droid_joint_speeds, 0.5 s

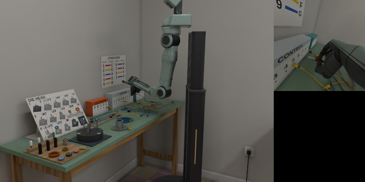R joints 37 2 105 -49 -75 82, 401 -441 128, 19 -41 -89, -41 -86 31, 0, tips 22 41 128, 26 67 131, 8 54 76, -13 52 68. Torso joints 778. Base. Camera 192 1939 586, 7 -98 -18, -100 -7 0

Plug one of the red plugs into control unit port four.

[-0.27, 0.14, -0.59, -0.31, -0.07, 0.66, 1.00, 0.000, 0.000, 0.000, 0.000, 0.000, 0.000, 0.000, 0.000, 0.000, 0.000, 0.000, 0.000, 0.000, 0.000, 0.000, 0.000]
